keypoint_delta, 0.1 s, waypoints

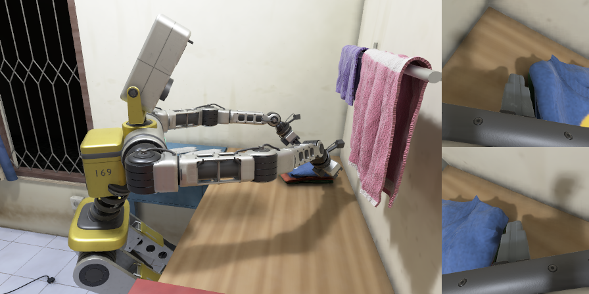R 431 503 1032, 59 67 45, 51 12 -85, 0. L 387 501 1287, 73 68 -9, -1 -12 -99, 0. Base. Camera 563, 0 36 93, 100 -1 0

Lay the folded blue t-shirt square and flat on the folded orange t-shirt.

R500500501 L500500500 B500500500
